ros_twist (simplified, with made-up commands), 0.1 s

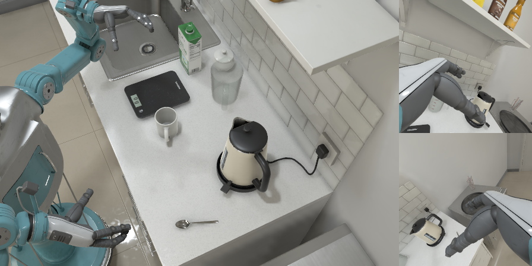R 515 -99 1328, 23 83 -50, 91 -37 -20, 96, tips 15 -12 123, 21 106 124, 4 106 125. L 344 416 1329, 76 -54 -36, -63 -75 -20, 96, tips 15 12 123, 21 -106 124, 4 -106 125. Camera 825 -370 2197, -18 52 -84, 94 33 0

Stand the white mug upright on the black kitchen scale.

right_twist: {linear: {x: -0.003, y: 0.008, z: 0.093}, angular: {x: 0.00, y: 0.00, z: 0.00}}
right_gripper: {position: 0.096}
right_thumb: {thumb_x: 0.000, thumb_y: 0.000, thumb_z: 0.000}
right_index: {index_x: 0.000, index_y: 0.000, index_z: 0.000}
right_middle: {middle_x: 0.000, middle_y: 0.000, middle_z: 0.000}
left_twist: {linear: {x: 0.000, y: -0.003, z: 0.094}, angular: {x: 0.00, y: 0.00, z: 0.00}}
left_gripper: {position: 0.096}
left_thumb: {thumb_x: 0.000, thumb_y: 0.000, thumb_z: 0.000}
left_index: {index_x: 0.000, index_y: 0.000, index_z: 0.000}
left_middle: {middle_x: 0.000, middle_y: 0.000, middle_z: 0.000}
